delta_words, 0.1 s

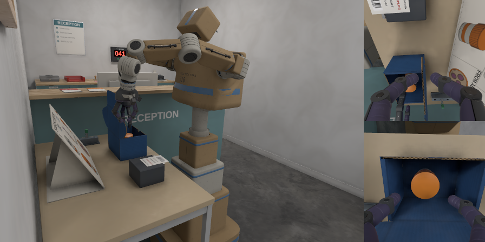R -280 337 1151, 0 100 0, 53 0 -84, 76, tips 0 -46 146, 0 46 147. L -233 258 934, -16 96 25, -84 0 -54, 17, tips 0 17 146, 0 -17 146. Base. Camera 494, 1 26 96, 100 -4 0

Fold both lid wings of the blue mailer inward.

R left 6 up 11 away 17 tipnear 1 ccw 8 close 23t500512500i500488500 L near 1 open 1t500501501i500499501 B500500500
